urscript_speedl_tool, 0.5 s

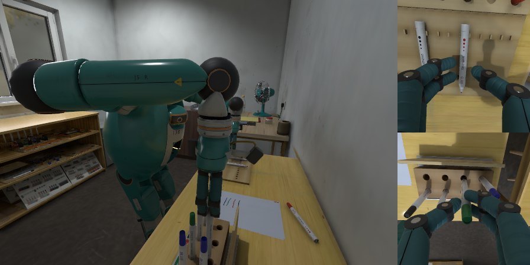R 27 236 294, -1 100 -3, -23 -3 -97, 4, tips 0 -11 145, 12 9 147, -12 11 147. L 187 349 903, -1 100 1, 32 -1 95, 20, tips 0 19 145, 12 -18 146, -12 -18 146. Base. Camera 428, 0 28 96, 100 -1 0

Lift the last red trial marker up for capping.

speedl(in_tool([0.007, -0.002, 0.013, 0.00, 0.00, 0.00]), a=5) # right
rq_move(255) # right
set_thumb([0.000, 0.000, 0.000]) # right
set_index([0.000, 0.000, 0.000]) # right
set_middle([0.000, 0.000, 0.000]) # right
speedl(in_tool([-0.026, 0.001, 0.045, 0.00, 0.00, 0.00]), a=5) # left
rq_move(214) # left
set_thumb([0.000, 0.000, 0.000]) # left
set_index([0.000, 0.000, 0.000]) # left
set_middle([0.000, 0.000, 0.000]) # left
set_base([0.000, 0.000, 0.000])
